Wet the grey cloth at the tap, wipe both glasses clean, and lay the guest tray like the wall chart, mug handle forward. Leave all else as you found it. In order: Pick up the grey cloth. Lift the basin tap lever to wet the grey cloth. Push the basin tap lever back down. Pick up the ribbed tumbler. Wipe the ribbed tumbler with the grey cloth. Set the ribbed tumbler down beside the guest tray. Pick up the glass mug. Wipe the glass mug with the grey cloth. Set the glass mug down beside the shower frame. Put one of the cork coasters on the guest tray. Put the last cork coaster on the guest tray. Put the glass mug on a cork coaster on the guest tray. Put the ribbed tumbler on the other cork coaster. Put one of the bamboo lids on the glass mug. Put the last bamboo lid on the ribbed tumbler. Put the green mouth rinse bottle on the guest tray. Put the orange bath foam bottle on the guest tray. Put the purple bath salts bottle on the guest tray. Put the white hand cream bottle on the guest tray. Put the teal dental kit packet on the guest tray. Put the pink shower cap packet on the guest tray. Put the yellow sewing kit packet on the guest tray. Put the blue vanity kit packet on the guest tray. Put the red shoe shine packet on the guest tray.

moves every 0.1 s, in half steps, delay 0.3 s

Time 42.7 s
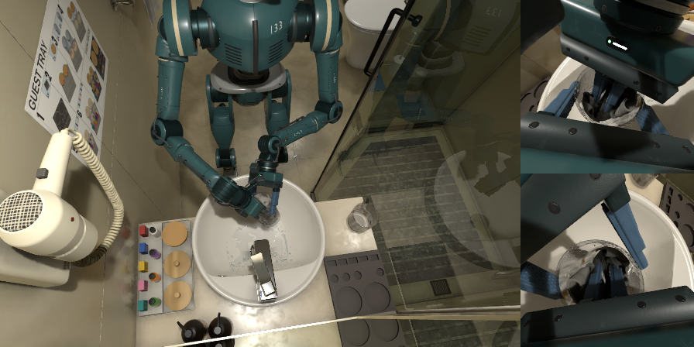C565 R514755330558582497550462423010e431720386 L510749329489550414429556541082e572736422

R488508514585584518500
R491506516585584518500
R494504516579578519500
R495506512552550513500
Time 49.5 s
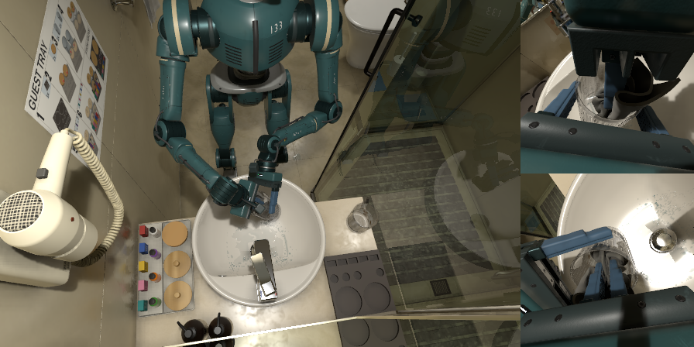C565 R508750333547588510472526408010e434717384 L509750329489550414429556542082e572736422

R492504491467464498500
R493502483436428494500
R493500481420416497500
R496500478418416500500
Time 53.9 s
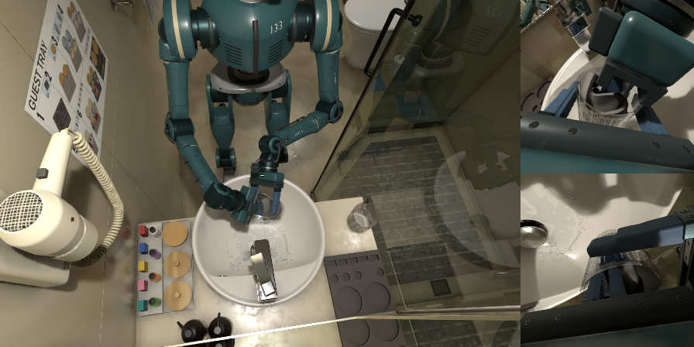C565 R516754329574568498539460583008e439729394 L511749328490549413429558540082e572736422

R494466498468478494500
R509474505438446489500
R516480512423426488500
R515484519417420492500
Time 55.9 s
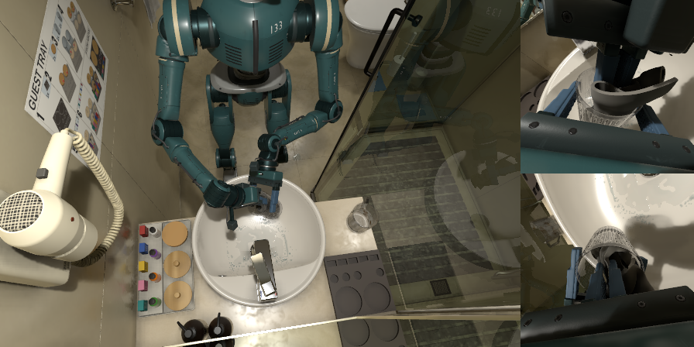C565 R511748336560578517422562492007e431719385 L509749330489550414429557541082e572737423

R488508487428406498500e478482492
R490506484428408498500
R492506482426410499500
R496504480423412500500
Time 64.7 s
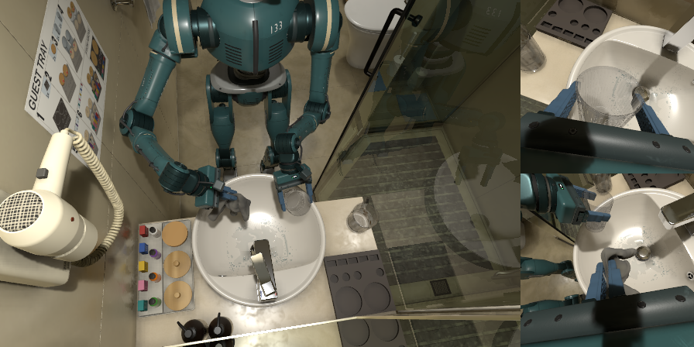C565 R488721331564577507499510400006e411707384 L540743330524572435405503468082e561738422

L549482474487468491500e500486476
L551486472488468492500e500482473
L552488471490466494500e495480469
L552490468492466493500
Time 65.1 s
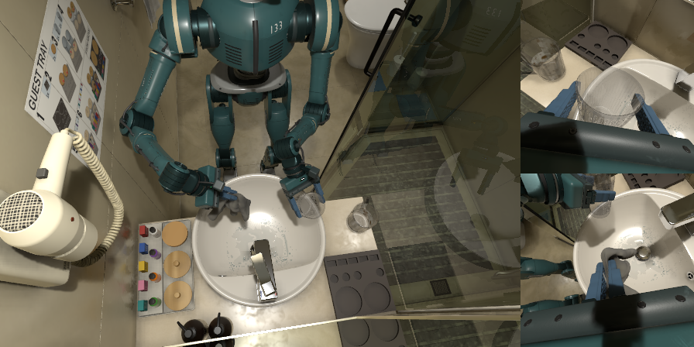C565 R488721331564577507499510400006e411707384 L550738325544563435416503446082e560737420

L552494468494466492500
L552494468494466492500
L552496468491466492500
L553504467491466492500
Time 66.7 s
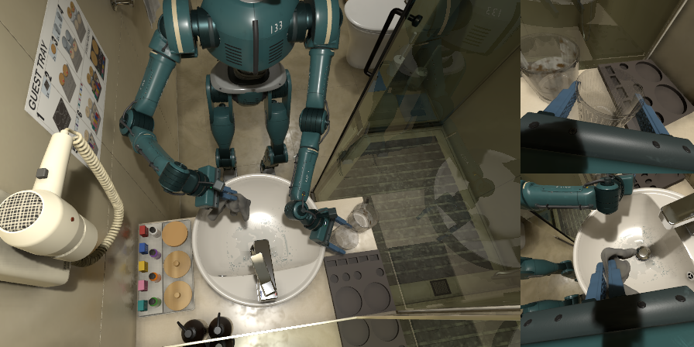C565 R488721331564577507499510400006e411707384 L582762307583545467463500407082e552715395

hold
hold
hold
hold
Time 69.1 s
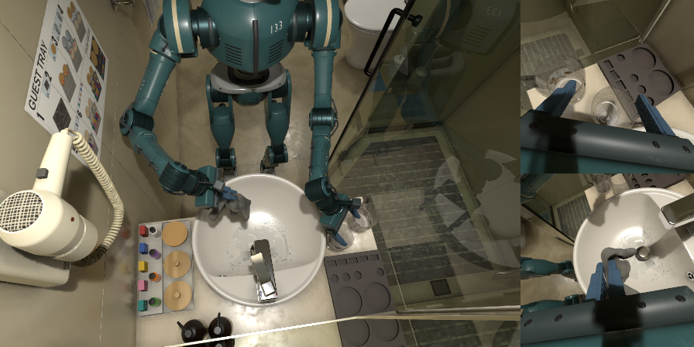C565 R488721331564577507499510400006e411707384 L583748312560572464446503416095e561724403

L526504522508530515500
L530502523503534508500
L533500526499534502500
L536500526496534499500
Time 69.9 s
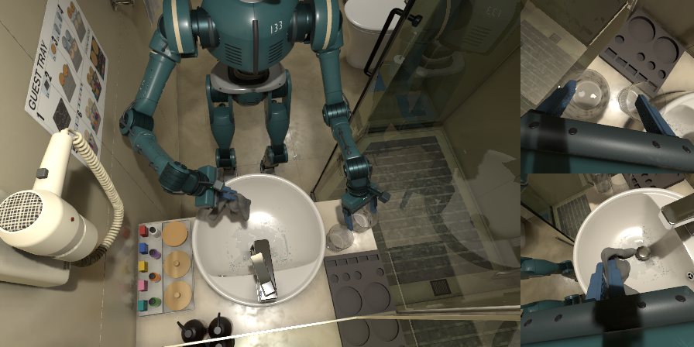C565 R488721331564577507499510400006e411707384 L594748321528584453415499447095e576730414

L512500511497514497500
L503500503
hold
hold
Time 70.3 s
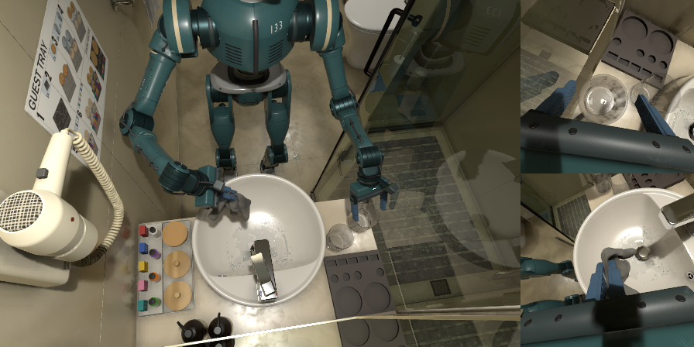C565 R488721331564577507499510400006e411707384 L600748326521580444406500466095e585733425

hold
hold
hold
hold
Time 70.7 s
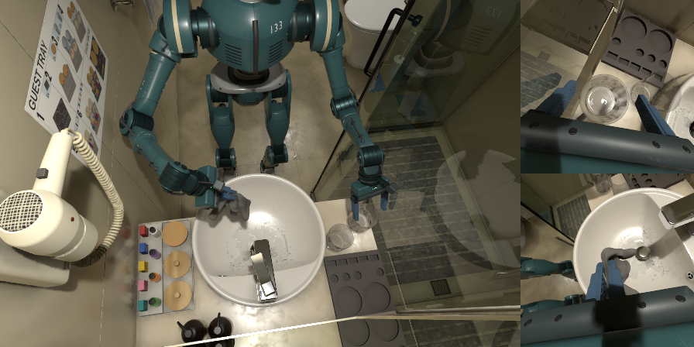C565 R488721331564577507499510400006e411707384 L600748326520580443406500467095e585733425

hold
hold
L501510496486498495500
L501520493472498489500
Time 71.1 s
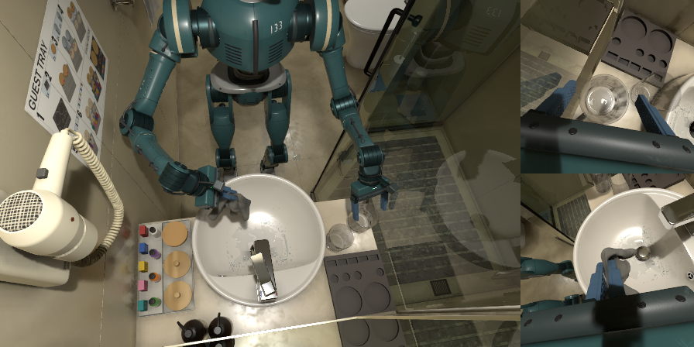C565 R488721331564577507499510400006e411707384 L600748326520580443406500466095e585733425

L501526493466500487500
L502526491465500488500
L501528493467498490500
L501532496469500489500
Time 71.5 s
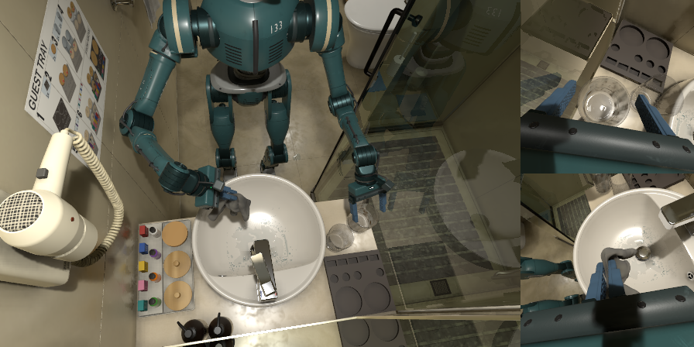C565 R488721331564577507499510400006e411707384 L600751325524571434406500466095e584736430

L500538497481500491500
L500542497493500496500
L501528498
L500510500
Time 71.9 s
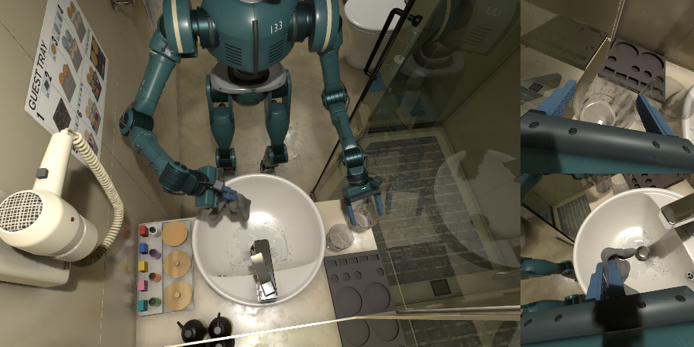C565 R488721331564577507499510400006e411707384 L600758323529552420406500466095e580741440

hold
L499498502499500502460
L500498500499500502460
L500500500500500500460
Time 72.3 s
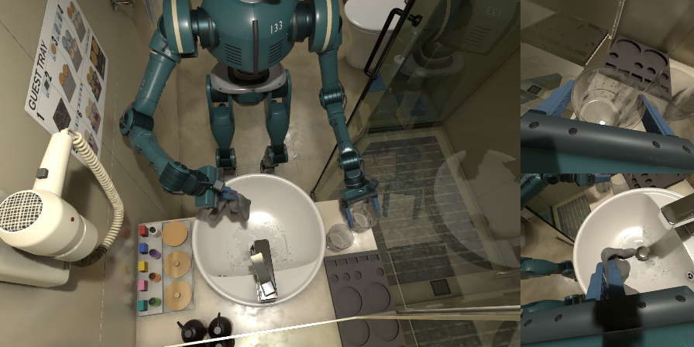C565 R488721331564577507499510400006e411707384 L600762323529550419406500466095e578742442

L500500500500500500490
L500496500500500500490
L500468500500500500490
L500434500
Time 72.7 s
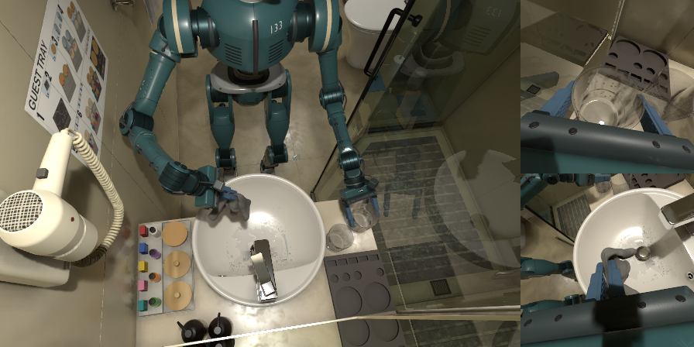C565 R488721331564577507499510400006e411707384 L600762323529550418406500466089e578742442

L503412500
L502410501
L500416500
L500426500e520486477
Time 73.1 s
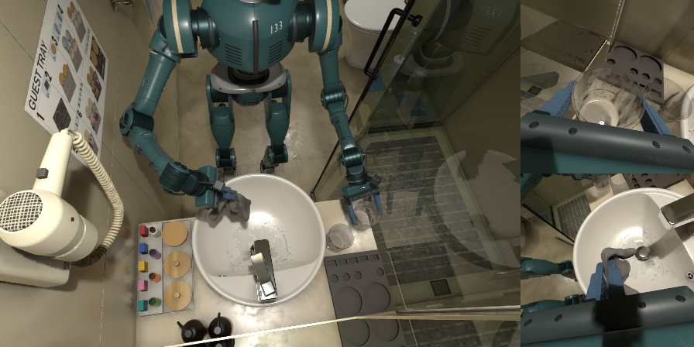C565 R488721331564577507499510400006e411707384 L600753323529550419406500466089e579741441

L500454500
hold
hold
hold
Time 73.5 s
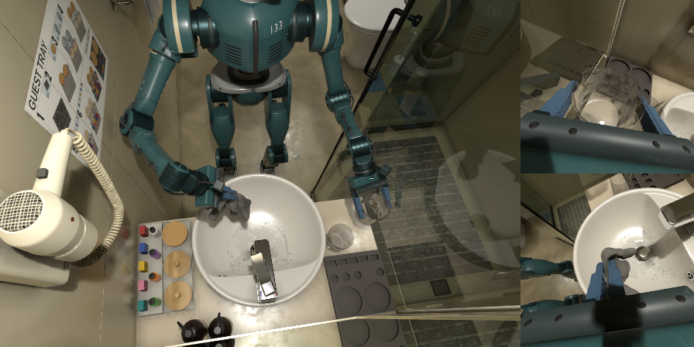C565 R488721331564577507499510400006e411707384 L600736323529550419406500466089e583739437

hold
hold
hold
R526488504 L463498503501504498500
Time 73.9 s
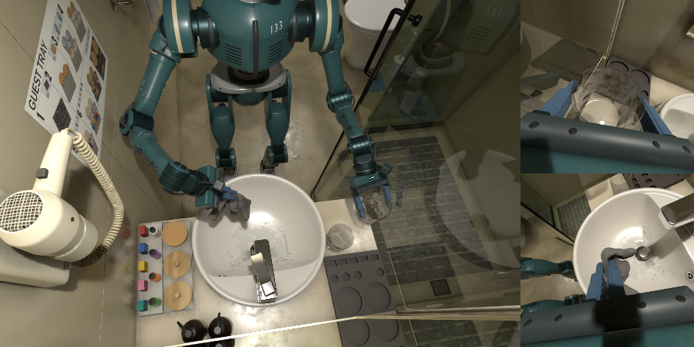C565 R488721331564577507499510400006e411707384 L600736323529550419406500466089e584738436

R554478505 L425500507501510498500
R571470506 L400500508502512501500
R576468508 L393500510502514501500
R570470508 L389500509502514501500
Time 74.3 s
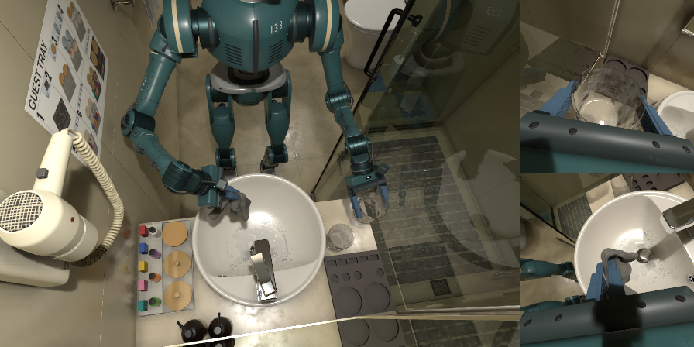C565 R492720331564577507499510400006e413706383 L595736323528550418405500468089e583739436

R557476505 L390500510503516500500
R533486502 L389502509501518498500
L390508508500520500500
L390514510500526497500
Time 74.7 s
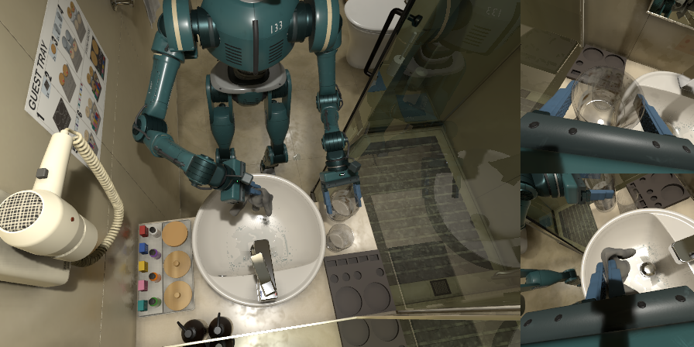C565 R507714332563577507499510400006e423704377 L572736326519552417402500478089e574741437

L393520510498532496500
L404524509498536496500
L413528509498536496500
L420530510497536495500
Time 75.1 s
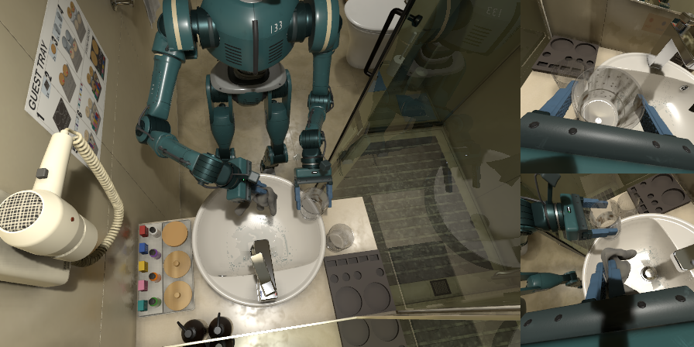C565 R510713332564577506499509400006e426703376 L548739328505552415400502495089e566743438

L420530510497536495500
L414526507498534493500
L407522504500530494500
L406512498500518497500
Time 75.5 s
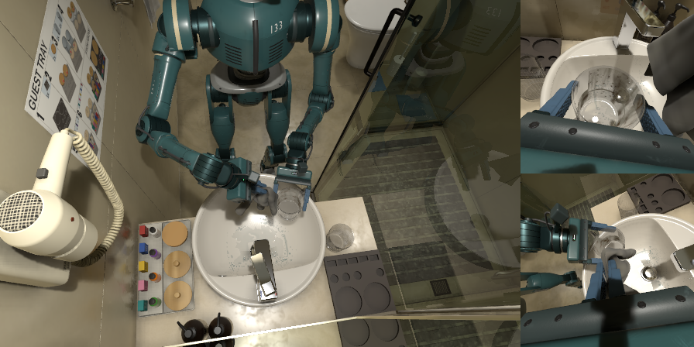C565 R510713332564577506499509400006e426703376 L529745330484551415402506521089e567743439

R500502500 L420504494498508499500
R500522500 L453498496
R498544499
R497554497e488520514
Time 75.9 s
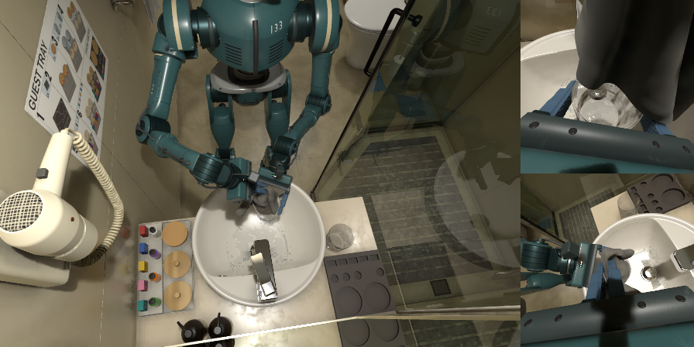C565 R510713332564577506499509400006e426703376 L510750330471551419408509538089e565743436

R497556497
R497554497
R497556497 L500498500
R497556497500502500500
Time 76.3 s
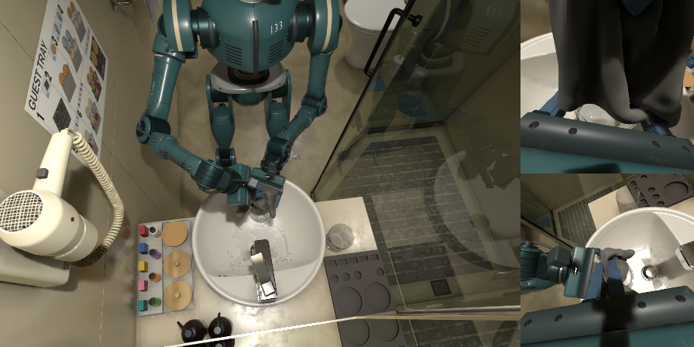C565 R509722332564577507499510400006e425706378 L506750330471550419408509539089e560743434

R497552497
R498532499
hold
hold
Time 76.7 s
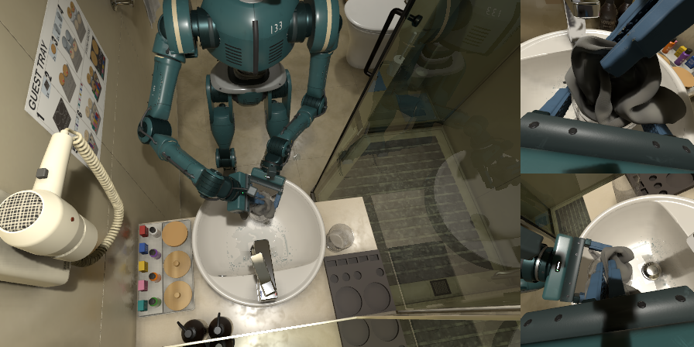C565 R509734332564577506498510400006e424711381 L506750329471550419408509539089e560743434

hold
hold
hold
hold
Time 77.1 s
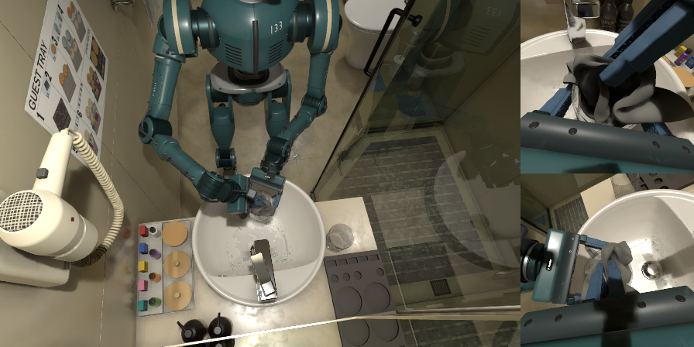C565 R509737331564577506498510400006e424712382 L506750329471550419408509539089e560743434

R498508499501498498500 L503498500496502486500
R497516497 L507498498492504472500e512494486
R498520499504498498500 L507498498492504467500
R497518500 L507496498492506467500
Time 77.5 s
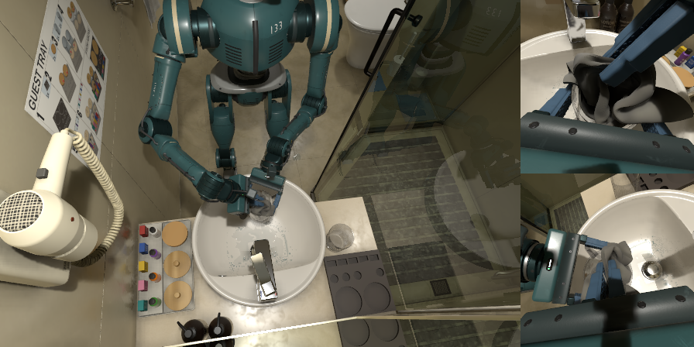C565 R509737331564577506498510400006e424712382 L506750329471551419408510539089e560743434

R497518500501498498500 L506496500492506467500
R497518497501498498500 L508496499491506468500
R497520497504498498500 L507496498489506467500
R498520499504498498500 L506496500491504468500
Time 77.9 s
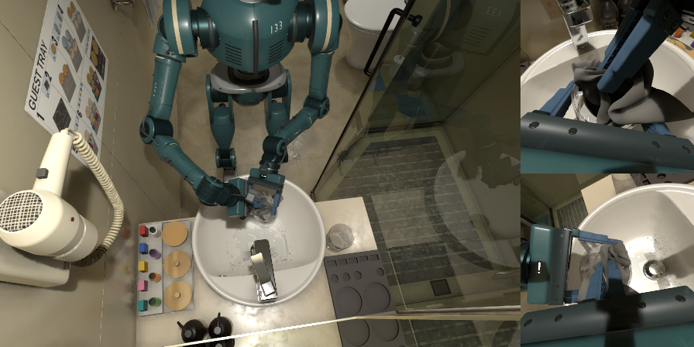C565 R508741331565576509500511401006e425713383 L508749329481552417416535541089e562742431

R511526502504496498500 L504496501496502480500
R524532505505494497500
R532538506507494495500
R529538504500492500500 L500498500
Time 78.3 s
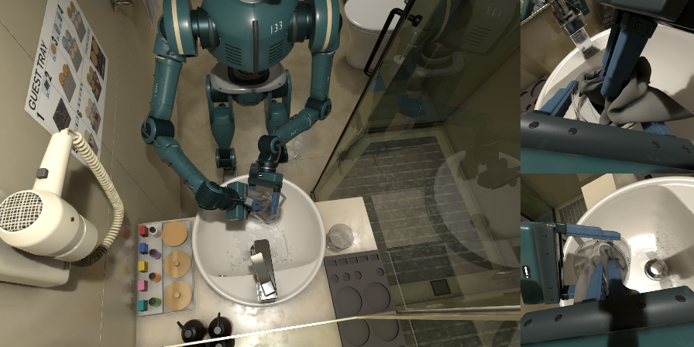C565 R508745331566575511501514401006e425714383 L509749329490550414428556541089e563741429

R512538495466472518500
R493536483428450530500
R493520481416440520500
R497504482419438501500 L502496501498500499500
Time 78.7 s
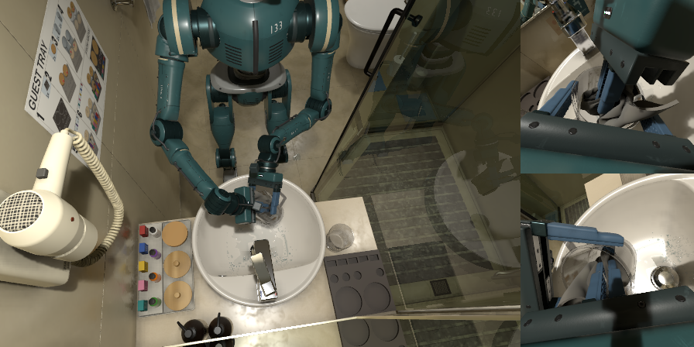C565 R514753332565575515508513401006e432716383 L509749328490550414428556541089e564741429

R502494483424436492500
R507490485426434491500
R509488489427434489500
R511488494427432489500
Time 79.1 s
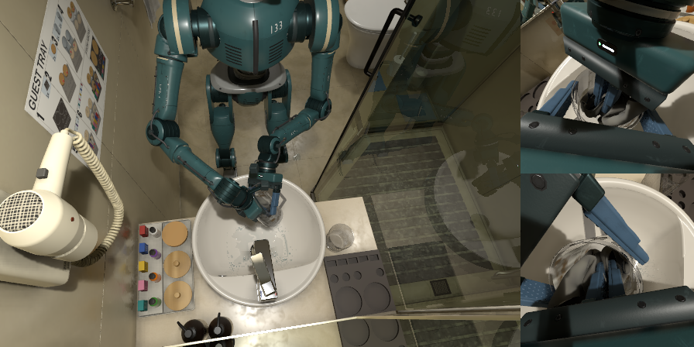C565 R514756328556583494550461423006e429715383 L509749328489549414428556541089e563741429

R513484498428430488500
R511484499441438488500
R502492494490490496500e514522515
R489502491541548504500e528526514
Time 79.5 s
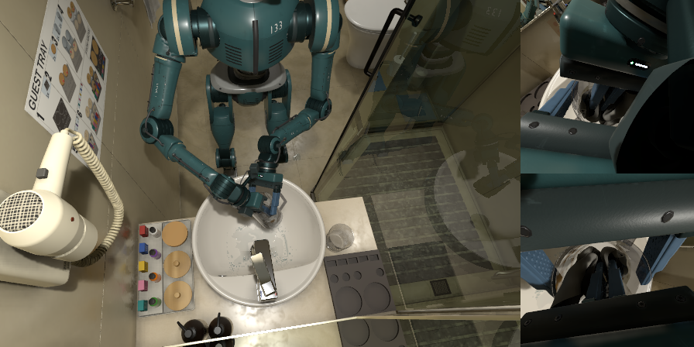C565 R517754327567573485571431484006e424717386 L509749328490549413428557541089e564741429

R484508494570576511500e530512502
R481510497577580512500
R486508498554554508500
R491504498521522503500
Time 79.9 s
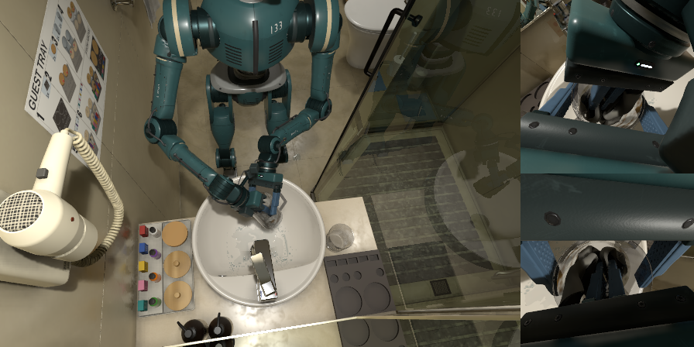C565 R516754327567573485570432478006e425720388 L509748328489549414428557541089e564741429

hold
R494500498503504500500
hold
R494500498506506502500
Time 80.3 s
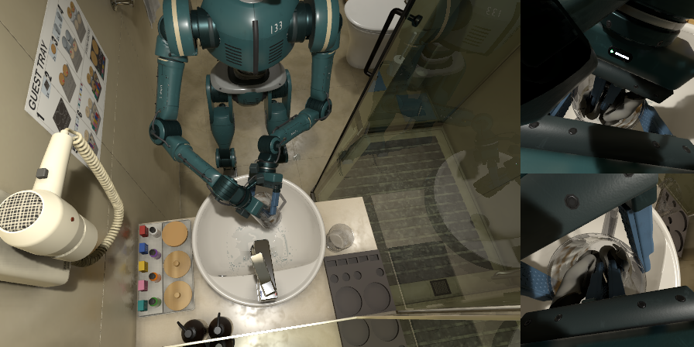C565 R515756327559580489560448439006e430720387 L509749328489550414428556542089e564741429

R490506502534532506500
R485510508567562511500
R483512514585576513500
R484510515589580514500
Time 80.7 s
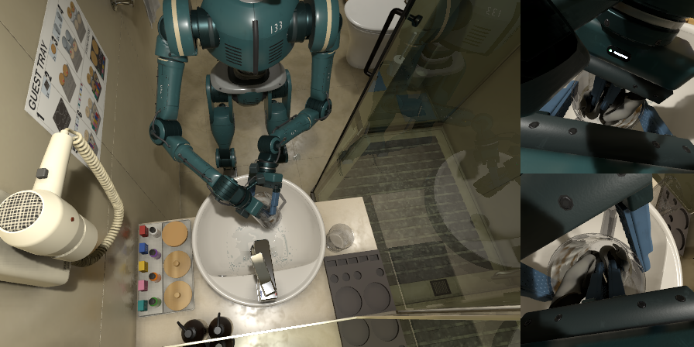C565 R514756327558581490558451435006e430720387 L509749328489550414428556542089e564741429

R489506519589582514500
R493502520586584514500
R497502521585584515500
R500500521580580514500
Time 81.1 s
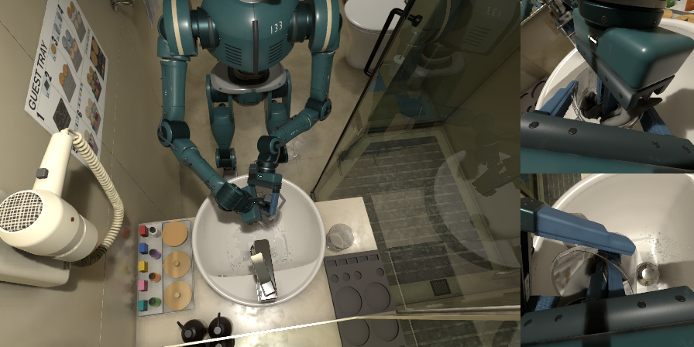C565 R513757331550586510512505401006e437718384 L509750328489551415428556542089e563740428

R500500516555554510500
hold
hold
hold
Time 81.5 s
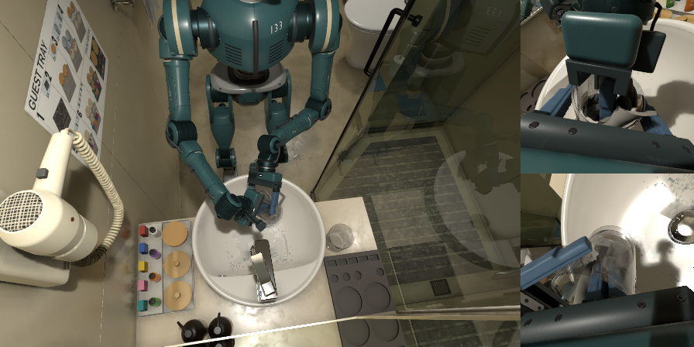C565 R513756334552581528456553427006e444717382 L509749329489551414428555542089e563741429

hold
R502500510533538508500
R508494515563576515500
R514490515575590515500
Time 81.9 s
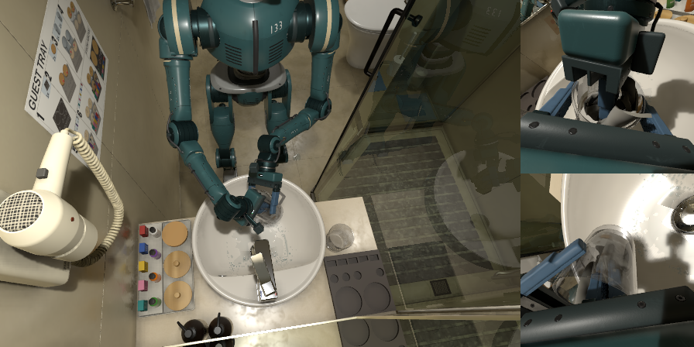C565 R513756335552580529453555431006e445717383 L509749329489550414428555542089e564741429

R518486510573592511500
R519486503575594505500
R518484497577592500500
R518484489579590497500
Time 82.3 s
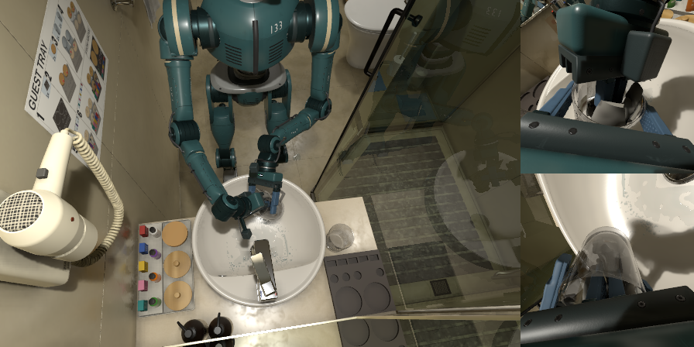C565 R515755336561573530426566489006e446719385 L509749329489550414428556541089e564741429

R516486485575582496500
R511490491549552495500
R505492497520522496500
hold
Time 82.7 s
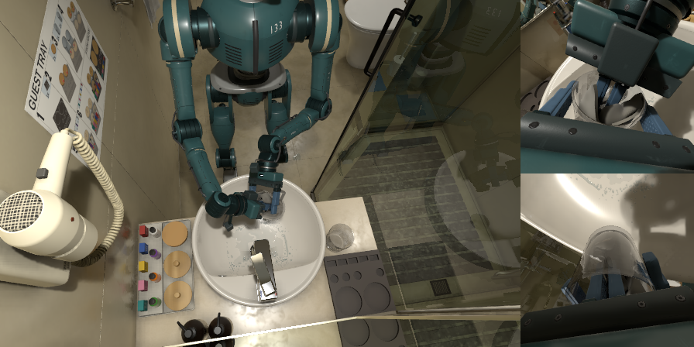C565 R519752335577561521444547568006e446726391 L510748329490550414428557541089e564741429

R506494500
hold
hold
hold
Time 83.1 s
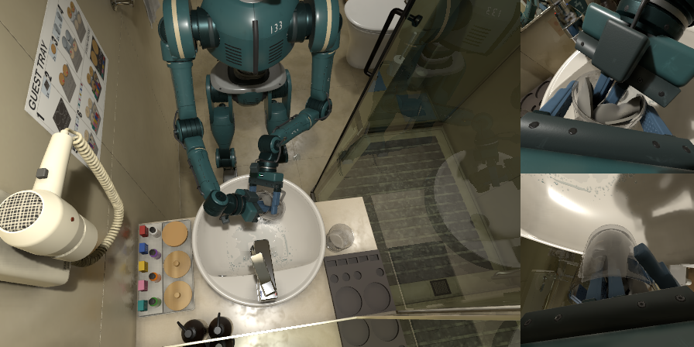C565 R519752334580558517456537582006e447728394 L510748328490549414429557541089e564741429

hold
hold
R505492488538534499500e500504506
R504492477572568502500
